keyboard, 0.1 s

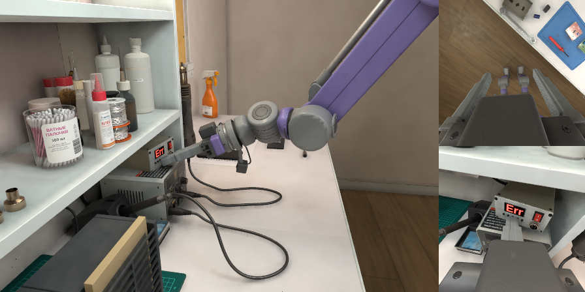R -125 285 701, -93 37 6, 7 0 100, 0. L 219 171 29, 0 100 0, -54 0 84, 80. Camera 1169, -1 34 94, 100 2 0

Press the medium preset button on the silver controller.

R> d3 r1 s1
